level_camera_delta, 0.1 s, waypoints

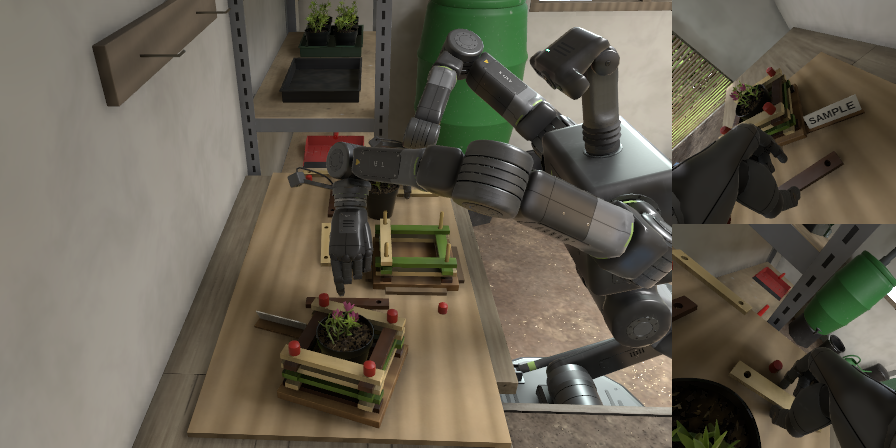R 169 682 1241, 0 100 0, 3 0 100, 12, tips 15 29 124, 15 68 126, 6 44 74, -9 40 66, -22 39 60. L -2 637 812, 0 100 0, 5 0 100, 21, tips 15 -22 124, 15 -72 126, 6 -43 74, -10 -40 66, -22 -39 60. Base. Camera 709, -1 53 85, 100 2 0

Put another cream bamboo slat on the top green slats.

R500501499500502500494t500505500i500494500m500500501r500500500l500500500 L499499500500501500501t500500500i500500500m500500500r500500500l501499499 B500500500
